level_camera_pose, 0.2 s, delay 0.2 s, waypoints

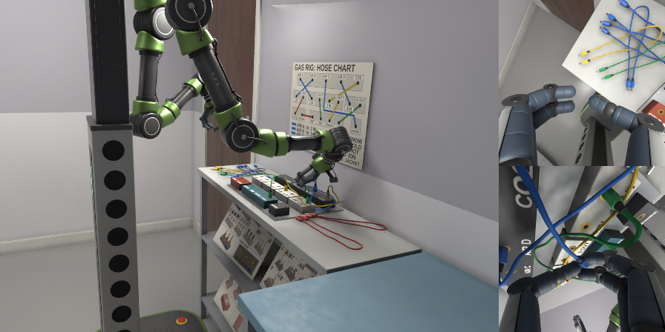R 196 404 1358, -65 74 17, -53 -27 -80, 0, tips 0 -10 128, 12 12 131, -12 1 129. L -158 274 1744, -5 94 34, 79 24 -56, 17, tips 0 17 129, 12 -16 131, -12 -16 131. Base. Camera 1334, 1 24 97, 100 -3 0
R549601589435574517447473420000t500500500i500500500m500500500 L460568686495594534579524444017t500500500i500500500m500500500 B500500500

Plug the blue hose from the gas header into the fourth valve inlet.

R549592588466593517453499412000t500510493i500488493m500492495 L460569686496594534579524443017
